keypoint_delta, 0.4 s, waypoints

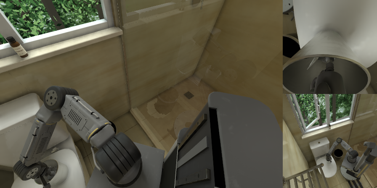R -501 833 90, -1 100 0, -54 0 -84, 40. Camera 897, 0 78 62, 100 0 0

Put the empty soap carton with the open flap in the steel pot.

R500410500500500499500500499
